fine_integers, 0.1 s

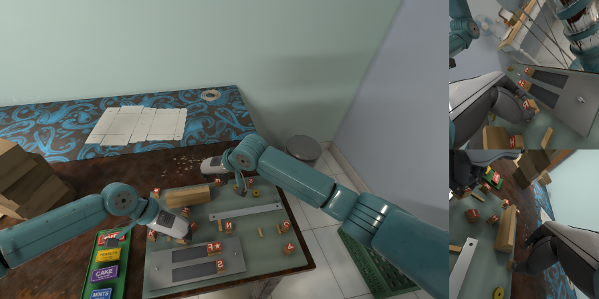R 531 -58 862, 18 -11 -98, 49 87 -1, 19, tips 15 23 125, 15 71 125, 6 43 74. L 385 64 817, 11 -9 -99, 37 93 -4, 8, tips 15 -30 124, 15 -62 125, 7 -45 64. Base. Camera 129 -14 1420, 69 -12 -72, -18 -98 0
53063,-5847,86158,7355,28415,-864,1947,1522,2267,12460,1495,7116,12540,618,4313,7397,38489,6410,81682,5680,29595,-1004,840,1490,-3011,12402,1525,-6233,12540,671,-4469,6358,0,0,0

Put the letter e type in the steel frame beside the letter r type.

56751,-6736,84474,4040,28589,-462,1912,1504,2266,12459,1472,7091,12537,612,4301,7344,37758,5560,81884,558,30031,-1056,0,1526,-3963,12190,1641,-5270,12256,669,-4489,6317,-19,-1,0
